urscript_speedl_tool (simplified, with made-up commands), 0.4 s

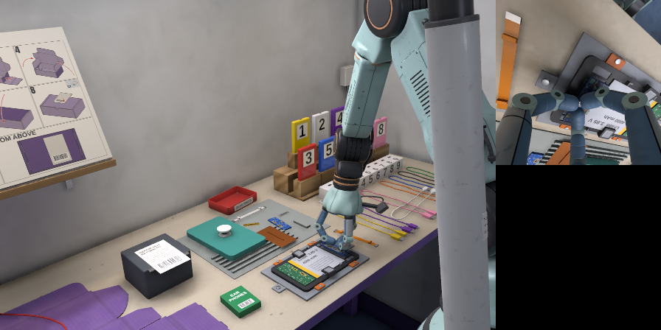R 188 603 959, -13 99 -11, -74 -17 -65, 5, tips 0 -8 133, 11 5 133, -10 5 133. Base. Camera 1426, -2 37 93, 100 5 0

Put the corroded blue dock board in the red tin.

speedl(in_tool([0.000, 0.005, -0.025, 0.00, 0.00, 0.00]), a=5)
rq_move(242)
set_thumb([0.000, 0.000, 0.000])
set_index([0.000, 0.000, 0.000])
set_middle([0.001, 0.003, 0.000])
set_base([0.000, 0.000, 0.000])
